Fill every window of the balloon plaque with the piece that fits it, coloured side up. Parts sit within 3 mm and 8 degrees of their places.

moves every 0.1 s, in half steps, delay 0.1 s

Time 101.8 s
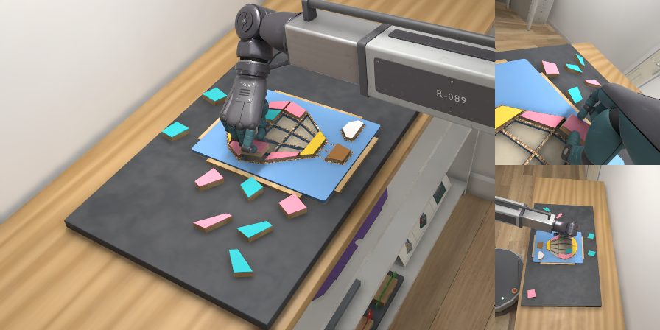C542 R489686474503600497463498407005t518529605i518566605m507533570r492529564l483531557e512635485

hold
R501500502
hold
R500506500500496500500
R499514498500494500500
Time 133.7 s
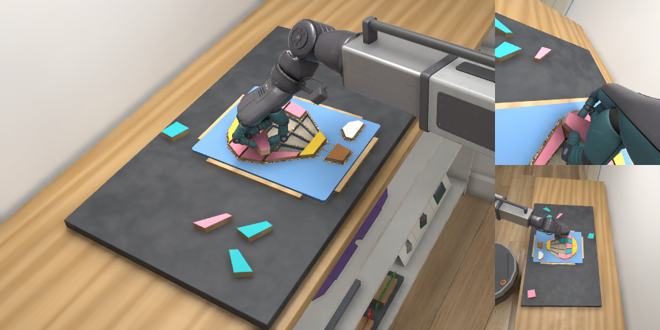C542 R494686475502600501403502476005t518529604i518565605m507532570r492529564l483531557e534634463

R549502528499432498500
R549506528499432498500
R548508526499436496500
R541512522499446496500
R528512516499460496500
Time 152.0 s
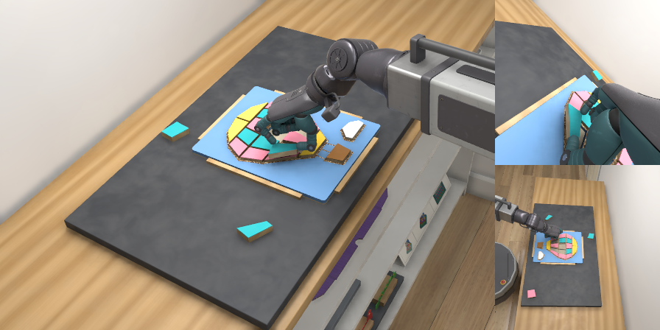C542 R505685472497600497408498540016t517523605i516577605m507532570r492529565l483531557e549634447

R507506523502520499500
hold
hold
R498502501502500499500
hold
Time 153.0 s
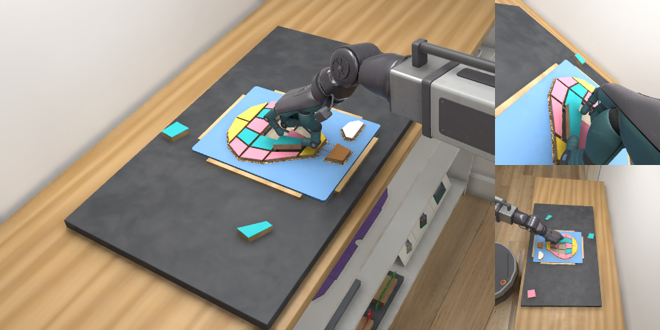C542 R508688478497600499417498556016t517523605i516577605m507532570r492529565l483531557e549636447

R499510503
R499508503
R498506501
R498506501t500503499
Rt500501500i500498500r500500499
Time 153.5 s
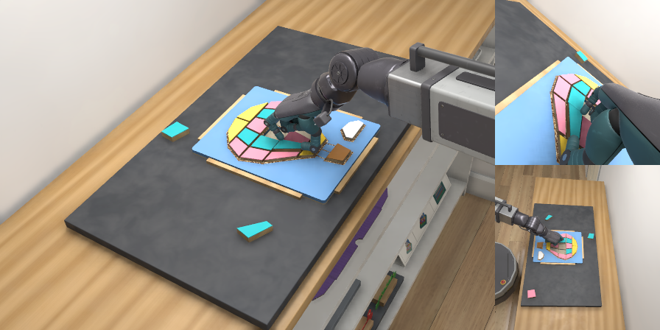C542 R507690478497600498417498556016t517523605i516577605m507532570r492529565l483531557e549638447

Rt500499500i500501500r500500501
Rr499500500
Rt500499501i500502500r500500499
Rt500497501m500501507r500500503l499501504
Ri500499500m500501511r500501507l500500508
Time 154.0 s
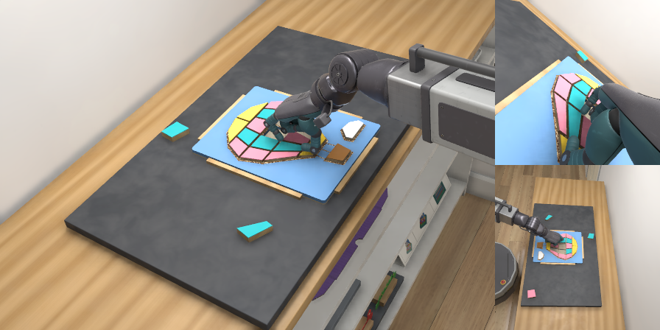C542 R507691478497600498417498556018t517522605i516578605m507532570r492529565l483531557e549638447

Rt500497501i500499500m500502510l500500507
Rt499497501r500501503
Rr500501502l500500502
Rr500500501l500500502
R500500500t500497501i500501500
R500492500t500497501
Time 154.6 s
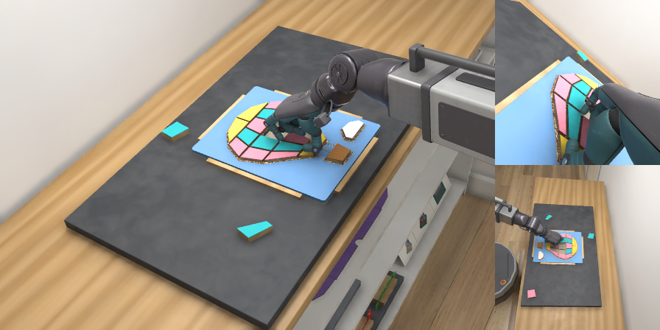C542 R507690478497600498417498556022t516519606i516577605m507534581r492530573l482531565e549638447

R497484497500498500500
R488480477500482500500t500499500m500500502r500500501l500501502
R480480452500464500500t500501500m499501504r500501502
R473486429500448500500m499501504r500501503l500501503
R468492414500436500500m500502503l500501504
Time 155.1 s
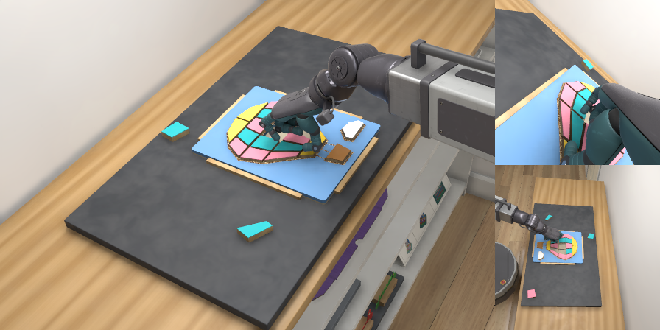C542 R506687472497600498411498545025t516516607i516578605m507535583r492530575l482532567e549635445

R463498407500430500500m500501502
R463500405499428498500r499500501
R463502405499428498500m500500501
R463504405500430500500
R465506404500430500500
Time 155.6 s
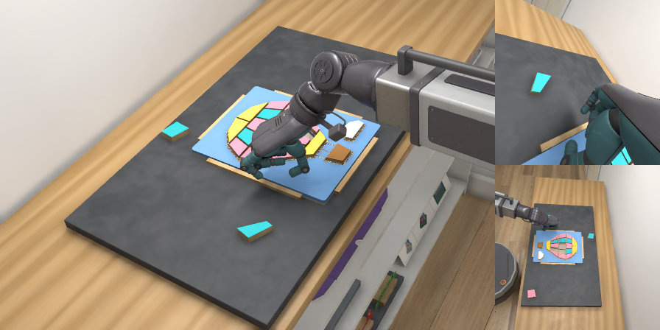C542 R497686449500600499401500487025t516517607i516578605m506536586r491531578l482532570e541633439

R465510406500430500500
R472516425498442501500
R478518444498458501500
R488514470497478499500
hold
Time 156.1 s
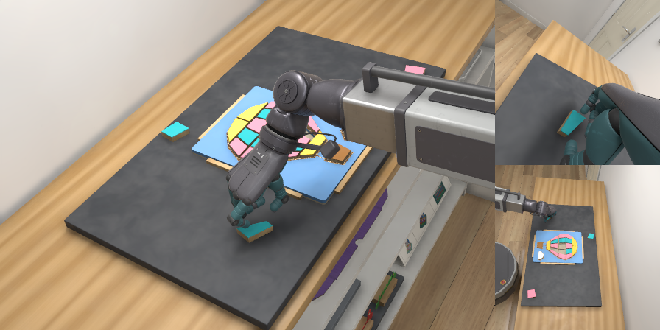C542 R490689428500600501422500438025t516517607i516578605m506536586r491531578l481532570e528636433

hold
hold
R500510500
R500518500501498502500
R500518500
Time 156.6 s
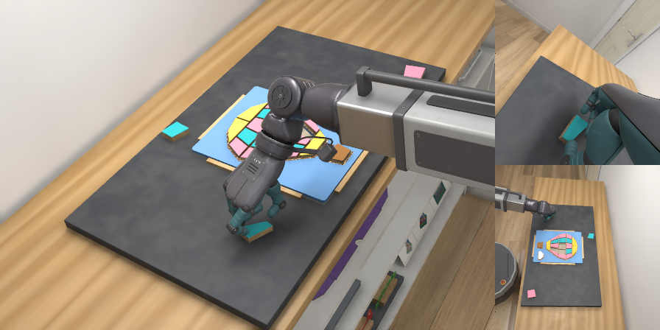C542 R489690427501600500424500435025t516517607i516578605m506536586r491531578l481532570e527637432

R498510501
hold
hold
R501500502t500502499i500498500
Rt501504498i501495500
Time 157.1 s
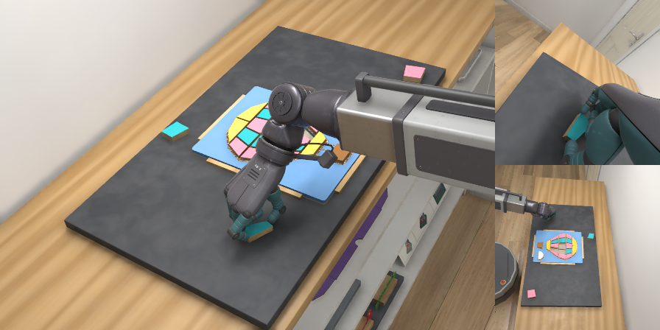C542 R489693426500600500424500435025t516517607i516578605m506536586r491531578l481532570e527639432

Rt501504498
Ri499500500
Rt500502500i500498499r500500499l501500500
Rt500504500i500496499m500498496r501499496l501499497
Rl502499496
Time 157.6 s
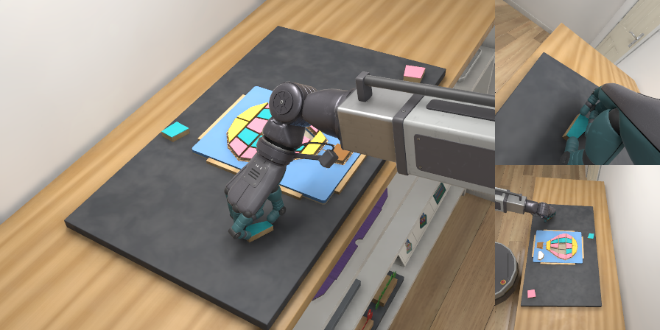C542 R489692426500600500424500435020t517521605i517575605m506536586r491531578l482532570e527639432

R498496501t500505499i501494499m500498496r500499496
R498488501m500498496r500499496l502500496
R499478503m500498496r500499496l501499496
R499472503t500506498m500499496r500499496l501499496
R501480502m500499496r500499496l501499496
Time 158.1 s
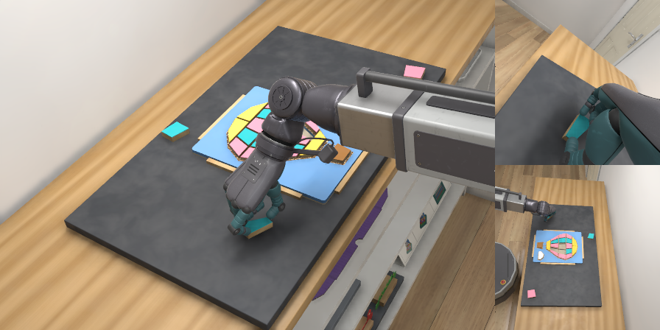C542 R489689427500600500424500435018t517521606i517575605m506533580r492529572l483531563e527637432

R500492500m501499496r500499496l501500496
Rm501499496r500499496
Rm500499496r500499496
R500498506499504498500m500500497r500500496l500501498
R510492532497518499500
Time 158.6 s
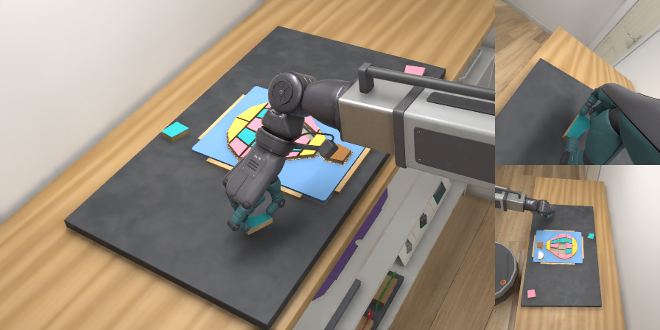C542 R489687426500600500424500435017t517521606i517575605m507531573r492528567l484530558e527635432

R522486562498536501500m500501498
R536488591498552501500
R541492607497564499500m500501498r500501498
R544496616497570499500
R545498618498570501500
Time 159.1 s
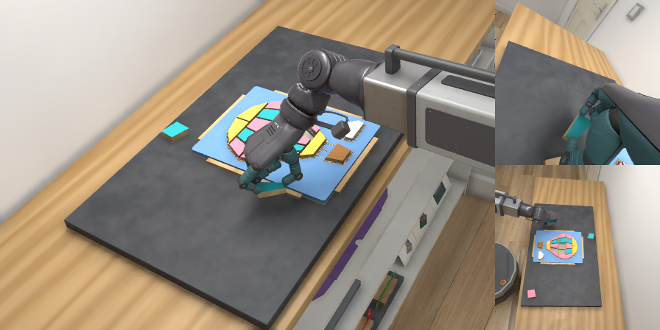C542 R497685446500600497404499471018t517521606i517575605m507532571r492529565l483531556e538633440

R546500615498570501500
R546502615498570501500
R546504615500570500500
R543506612501568502500
R534510592501556502500
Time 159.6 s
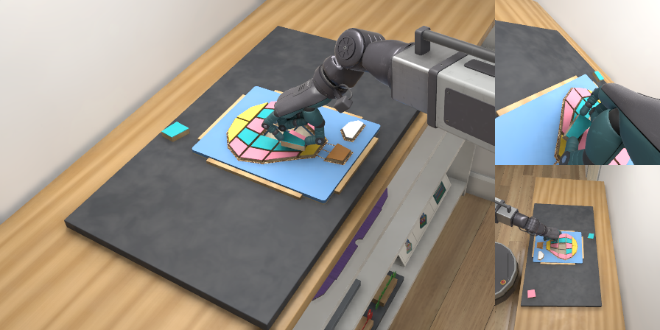C542 R509685476496600495405498532018t517521606i517575605m507533570r492529564l483531556e551633452

R526514567502542499500
R514512537502524499500
R504504513502508499500
hold
hold
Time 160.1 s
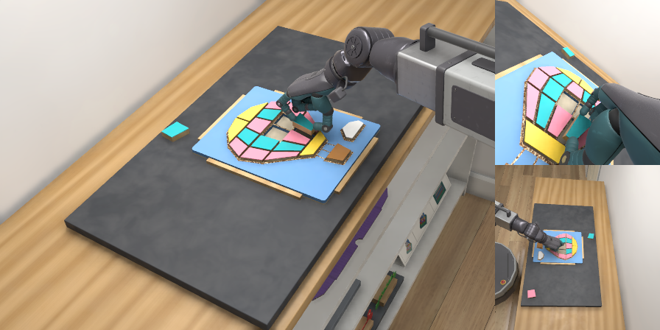C542 R514687488494600496417497555018t517521606i517575605m507533570r492529564l483531556e555635457

hold
hold
R498508501
R497514499
R497514499
R500512500
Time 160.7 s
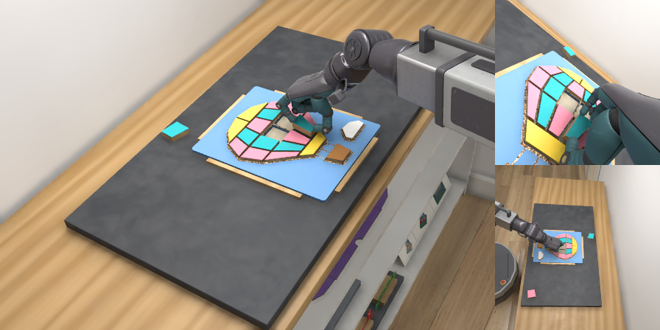C542 R514688488495600497416497555018t517521606i517575605m507533570r492529564l483531556e555636457

R500510500
R498508501
R498506501
R498506501t500504499i500495498
Rt500501500i500498500
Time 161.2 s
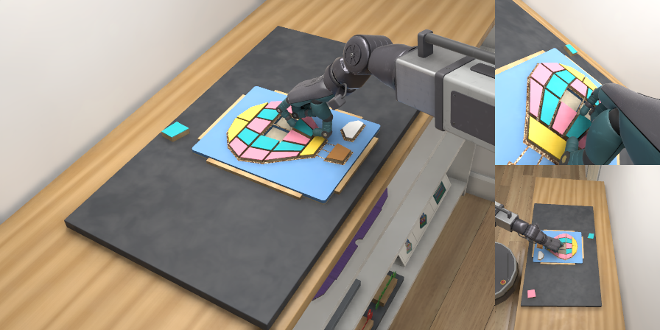C542 R514690488495600497416497555018t517521606i517575605m507533570r492529564l483531556e555638457

Rt500500501i500501500r500500501
Rt500499501r500500501
Ri500502500r500500499
Rt500498501r500500499
Rt500497501
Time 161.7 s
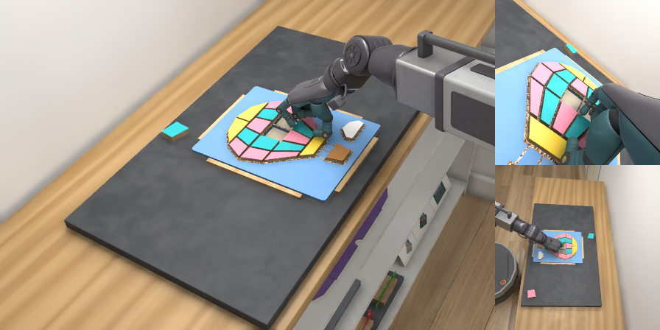C542 R514690488495600497416497555019t517521606i517576606m507533570r492529565l483531557e554638457

Ri500501500
hold
Rt500498501
Rt500498501
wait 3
Rt500498502
hold
R500502500
R498494501
R501486504500502500500t500499500i500499500m499504517r499502513l499501514
R523482518500514500500t500503498i500497499m499503516r499502512
R547482535502530499500t500506497i501494498m500502509r499501506l500501508
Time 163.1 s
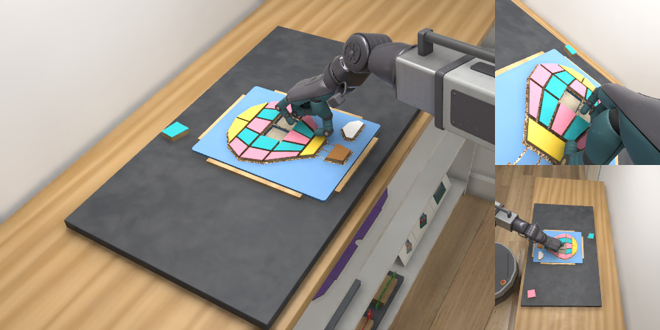C542 R514689488495600497417497555023t516517608i517577606m507533574r492529568l483531559e554637457

R572486552501546497500t500501499i500500499m500502504r499501503l500501504
R587490566501556496500i500502501
R594494570501562496500t500498500i499503501
R597498572501564496500
R597502572501562496500
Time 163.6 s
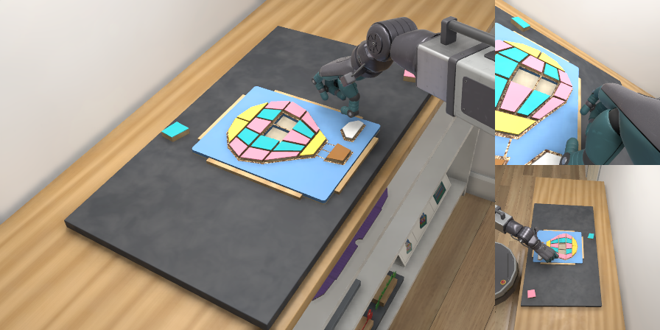C542 R532686501496600499445499584022t516520606i517576605m506536586r491531578l482532570e564634459

R595502572501562496500
R596502574501562496500
R596504574500564494500
R595506572500562494500
R594510570500562494500
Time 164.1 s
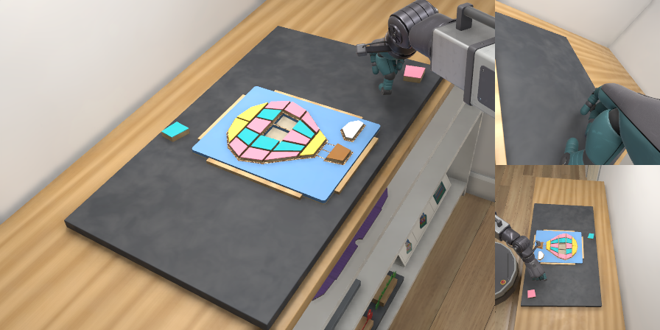C542 R558686520497600500498500600022t516519606i516577605m506537586r491531578l482532570e572634470

R579516561501552496500
R557518545501538496500
R531512526501522496500
hold
hold
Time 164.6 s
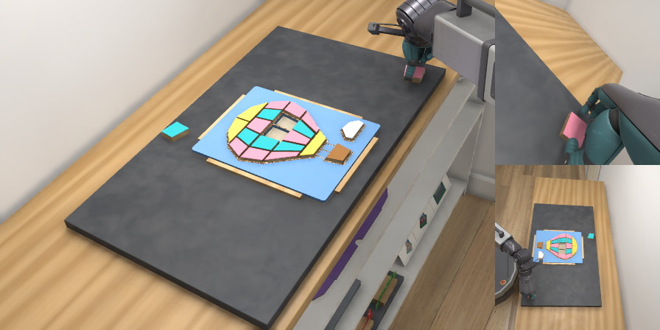C542 R576689533500600500537500593022t516519606i516577605m506537586r491531578l482532570e576637483

R497500499500500500500
hold
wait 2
R498500501
R498504501
R500514500
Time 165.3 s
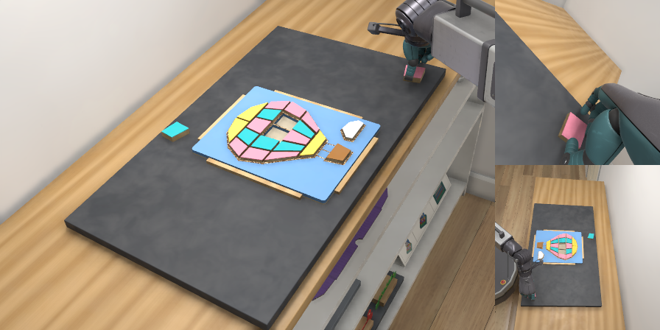C542 R576689533500600500538500593022t516519606i516577605m506537586r491531578l482532570e576637483

R499518498
R499514498
R497508499
hold
hold
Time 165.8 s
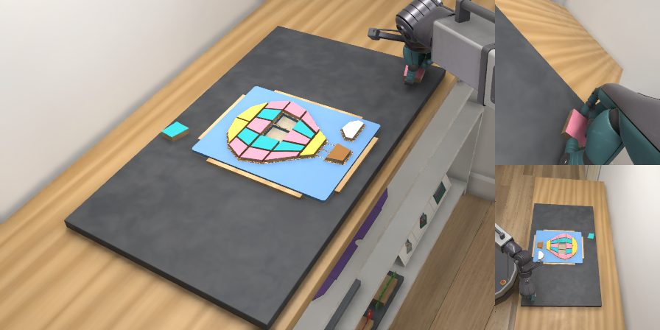C542 R576693533500600500538500593022t516519606i516577605m506537586r491531578l482532570e576639483

R498500501t500501499i500499500
Rt501504498i501495500
hold
Rt501505499i501495500
Rt500501500i500498499
Rt499504499i500496498m500499497r500499497l501500498
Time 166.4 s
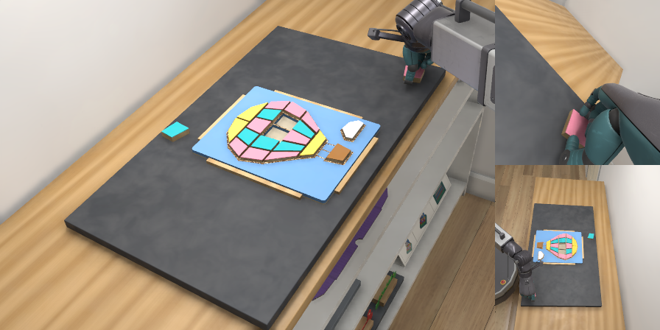C542 R576692533500600500538500593017t517522604i517573605m506537586r491531578l482532570e576640483

Rt500504499m500498496r501499496l501499496
R498496501t500506499i501495499m500498496l502499496
R498490501m500498496r500499496l502499496
R498478501m500498496r500499496l501500496
R498470501t500505498m500499496r500499496l501499496
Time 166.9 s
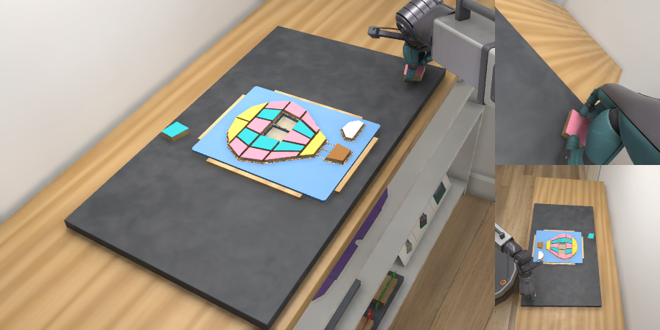C542 R576691533500600500538500593015t517523605i517572605m506534581r492530574l484531565e576639483

R498478501i500494498m500499496r500499496l501499496
R498490501m500499496r500499496l501500496
Rm500499496r500499496
Rm500499496r500499496
R495500497m501499496r500499496l500500498
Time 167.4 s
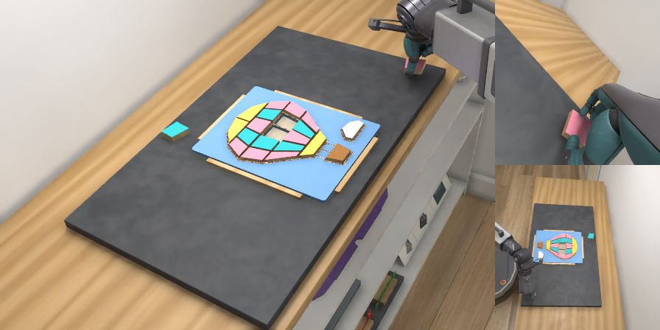C542 R576687533500600500538500593014t517523605i517572605m506532575r492528569l484531559e576635483

R474496485500488500500
R446490471500474500500m500500497r500500497
R420486454503460501500
R404488445503452501500
R396492439501448502500
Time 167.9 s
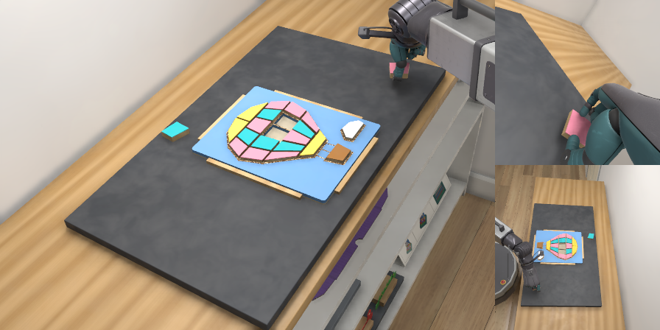C542 R564685526500600501518499598014t517523605i517572605m507532570r492528566l484530557e572634477

R394496440499448503500
R397498441501446502500
R397500441501446504500
R397500441499446504500
R394500440499446504500
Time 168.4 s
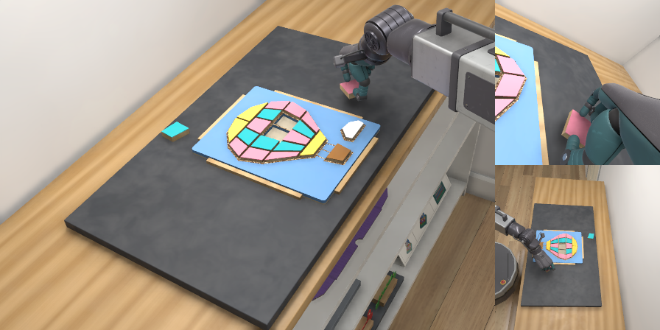C542 R538684511499600501471498596014t517523605i517572605m507532570r492528565l484530556e562633464

R394500440499448504500
R395500442499448504500
R395504443497448503500
R397508443497448503500
R412512451499456503500
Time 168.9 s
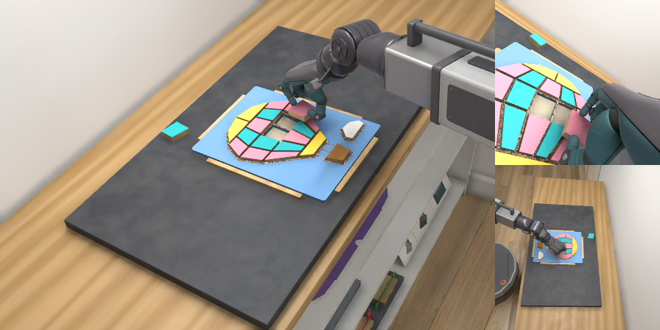C542 R511685495497600500431498572014t517523605i517572605m507532570r492528565l484530556e550633458

R436512464499466503500
R464510480499480503500
hold
hold
hold
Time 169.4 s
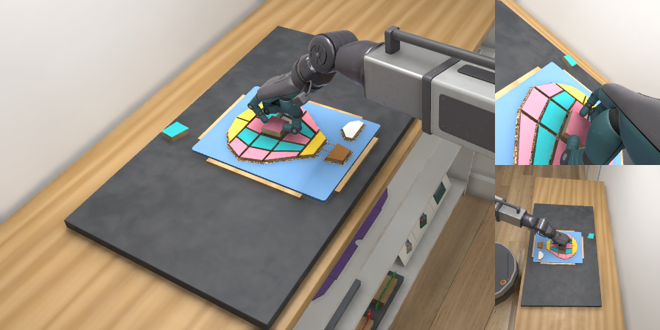C542 R499687489496600499417497556014t517523605i517572605m507532570r492528565l484530556e541635457

R498506501
R496512499
R497512499
R498510501
R501510502
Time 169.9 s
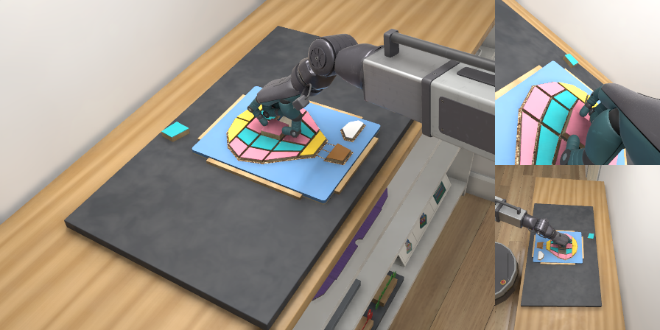C542 R499689488496600499417497556014t517523605i517572605m507532570r492528565l484530556e541637457

R499508503
R498506501
R498504501t501504499i501495498
R500504500t500502500i500499500r500500499
R500502500t500499500i500501500r500500501
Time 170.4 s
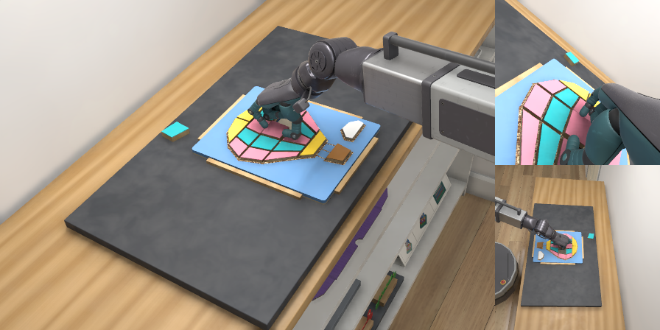C542 R499690489496600499417497556014t517523605i517572605m507532570r492528565l484530556e541638457

Rr499500500
Ri500502500r500500499
Rt500498501i500502500m500501507r500500503l499500505
Rm500502511
Rm500502511r499503507l499501510
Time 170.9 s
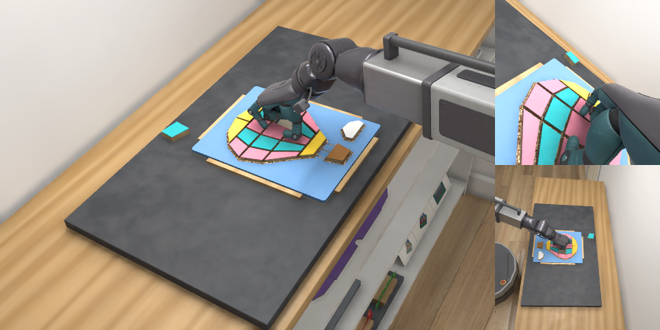C542 R499690488496600499417497556016t517522605i517574605m507532574r492528568l483530559e541639457

Rm500503509r499502506l500501506
hold
Rt499499500r500501503l500501502
Rl500501502
Rl500501502
R498500501l500500503
R498492501l500500502
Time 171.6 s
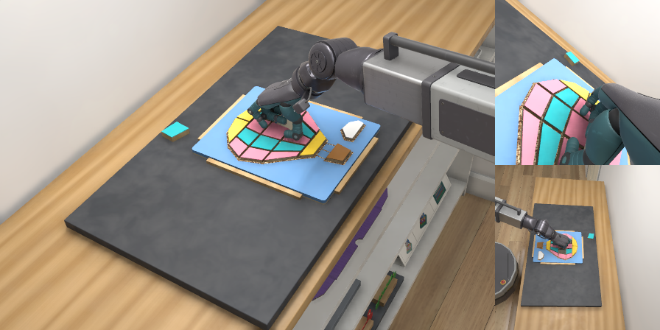C542 R499690488496600499417497556020t516520605i517575605m507535585r491531576l482532567e541638457

R494482502500502500500t501501499i500498500m499501502r500501502l500501503
R468476506500506500500t501502500r500500501l500501502
R434478511499510498500t500505499i500495499m500499498r500499497l501500499
R404486516499514498500t500501500i500499500m500500501r500500499l500500501
R386496518501516497500t500500499r500500501
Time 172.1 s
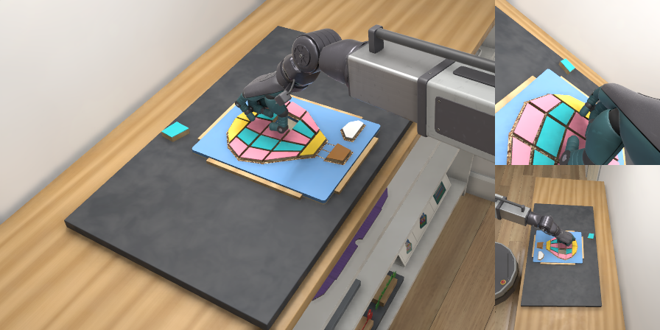C542 R490686490496600499420498560015t517523605i517572605m506535585r492531577l482532569e535635458

R378500519501516497500m500501502r500501501
R378502519501518497500i500501500
R378504519501518497500
R382506519501518497500
R402514515501514497500
